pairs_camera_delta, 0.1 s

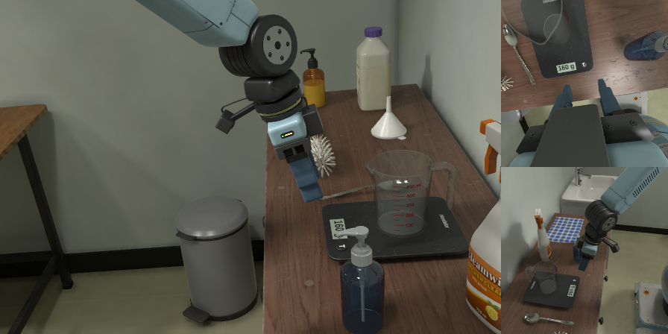R 91 24 868, 36 83 41, -3 46 -89, 50. Camera 1362, -11 -89 -45

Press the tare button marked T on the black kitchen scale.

position x=-23 y=-20 z=-9 grip=+35
